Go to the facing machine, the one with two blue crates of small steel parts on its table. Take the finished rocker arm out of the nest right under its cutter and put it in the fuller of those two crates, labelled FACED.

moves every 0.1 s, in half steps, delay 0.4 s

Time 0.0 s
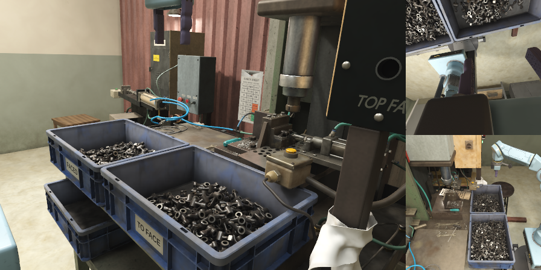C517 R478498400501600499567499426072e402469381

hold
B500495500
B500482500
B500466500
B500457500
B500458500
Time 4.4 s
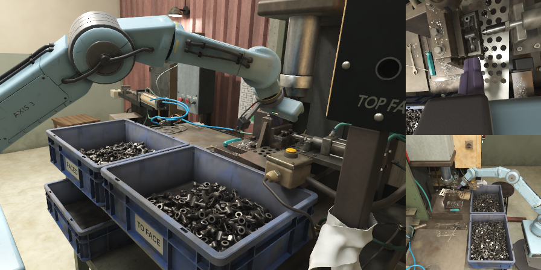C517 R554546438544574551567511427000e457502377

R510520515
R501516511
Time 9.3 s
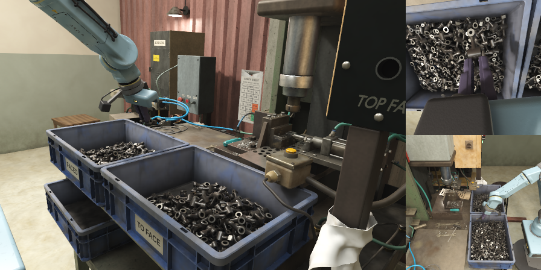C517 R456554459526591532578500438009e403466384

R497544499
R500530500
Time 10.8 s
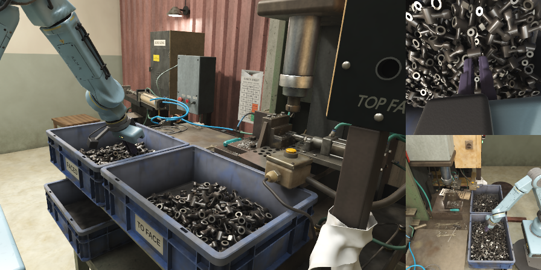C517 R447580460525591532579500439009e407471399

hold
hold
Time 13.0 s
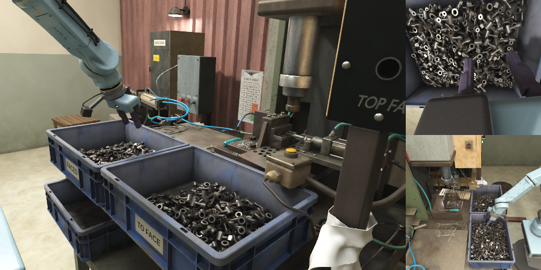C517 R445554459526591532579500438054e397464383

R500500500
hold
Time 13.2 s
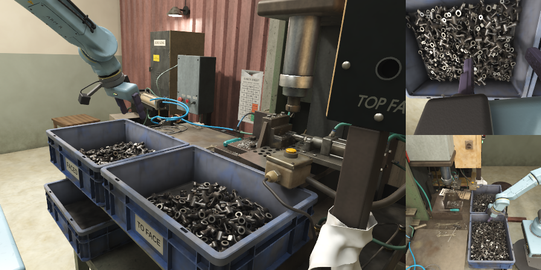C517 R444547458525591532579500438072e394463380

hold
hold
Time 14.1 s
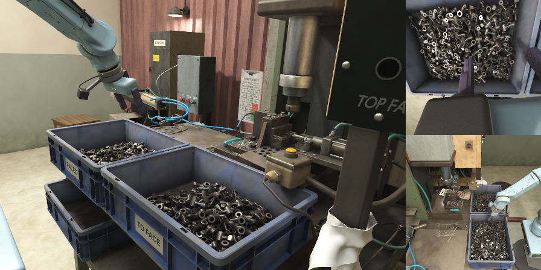C517 R444545458525591532579500438072e392463380

done
